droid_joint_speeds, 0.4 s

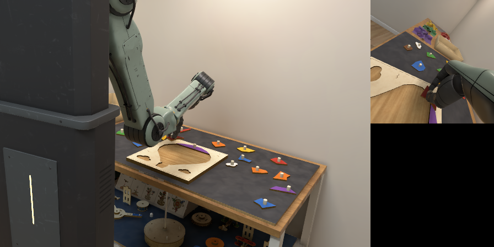R joints 11 17 94 36 -99 -67, 595 22 78, 1 0 -100, 42 91 0, 0, tips 19 43 148, 21 70 150, 9 53 78, -13 51 69. Torso joints 643. Base. Camera -655 -477 579, 89 32 -32, 36 -93 8

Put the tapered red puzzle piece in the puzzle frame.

[0.01, 0.00, -0.11, 0.05, 0.01, -0.17, 1.00, 0.000, 0.000, 0.000, 0.000, 0.000, 0.000, 0.000, 0.000, 0.000, 0.000, 0.000, 0.000, 0.000, 0.000, 0.000, 0.000]
